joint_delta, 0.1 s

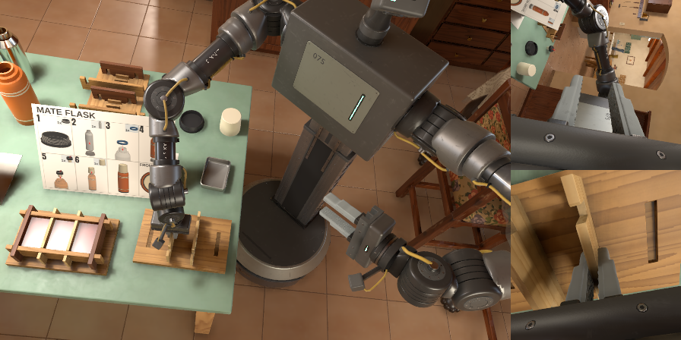R joints 73 9 -114 62 -59 -3 -71, 558 -136 57, 0 0 -100, 61 -79 0, 7. L joints -43 116 41 119 8 48 -2, 430 194 598, -9 -97 -24, -15 -23 96, 32. Torso joints 897. Camera 836 235 1286, -45 -24 -86, -67 73 14

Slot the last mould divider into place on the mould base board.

R498497499495502499499493 L499500500499500500500500
